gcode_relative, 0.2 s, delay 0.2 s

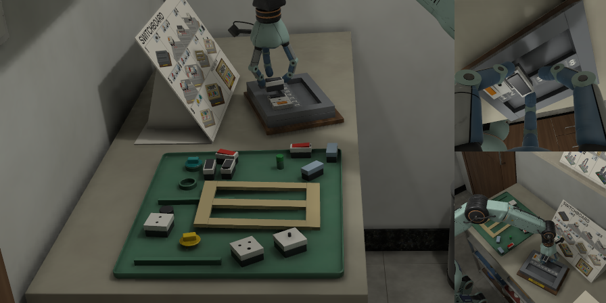R 453 -415 94, 2 -8 -100, -67 -74 4, 41, tips 0 -32 147, 18 11 143, -28 17 146. Base. Camera 293 1327 770, 15 -88 -45, -99 -12 -9

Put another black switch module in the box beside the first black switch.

G91 G1 X0.6 Y-0.7 Z-2.2 A0.8 B0.0 C0.3 S26.3
